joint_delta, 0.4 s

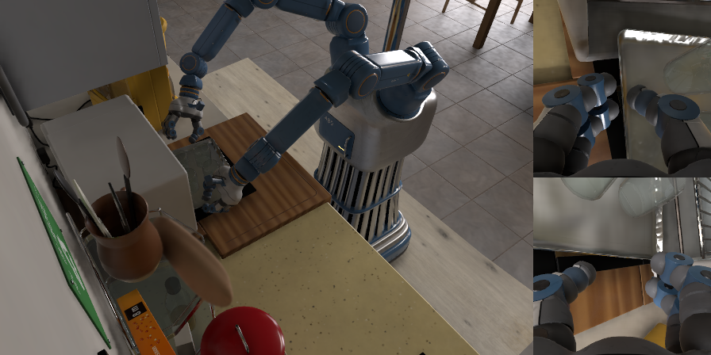R joints 8 55 -1 73 47 28 -52, 701 -142 79, 54 51 -67, 83 -16 54, 50, tips 0 -37 116, 15 36 117, -15 36 117. L joints -3 65 -16 55 37 30 54, 755 135 70, 57 -34 -75, -16 -94 30, 8, tips 0 16 116, 15 -15 118, -15 -14 117. Torso joints 205. Camera 1062 863 988, -38 -57 -73, -83 56 0

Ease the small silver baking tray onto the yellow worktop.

R488509502498502488508499t500500500i500500500m501500500 L489503500508501488506500t500500500i500500500m499500500
